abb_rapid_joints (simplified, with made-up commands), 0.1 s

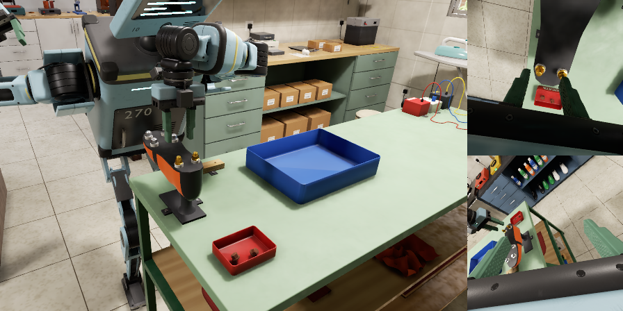R joints 150 114 -28 137 -53 100 59, 202 -404 1181, 86 8 -51, -16 -90 -40, 110. L joints 139 -3 -81 67 -81 100 -108, 524 -82 1022, 7 -5 -100, 1 100 -5, 44. Torso joints 323. Base. Camera 1220 -382 1354, -75 49 -45, 53 85 4
T_ROB_R: MoveAbsJ [150.4,113.8,-28.1,137.0,-53.3,99.5,59.4], v10, fine, tool0;
T_ROB_R: g_MoveTo 110.0;
T_ROB_L: MoveAbsJ [138.6,-3.2,-80.7,67.2,-81.4,99.8,-107.8], v10, fine, tool0;
T_ROB_L: g_MoveTo 44.3;
Set_torso [322.7];
Set_base [0.0,0.0,0.0];

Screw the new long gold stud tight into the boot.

T_ROB_L: MoveAbsJ [139.9,3.9,-78.4,81.2,-83.6,95.2,-100.7], v600, fine, tool0;
T_ROB_L: g_MoveTo 77.1;
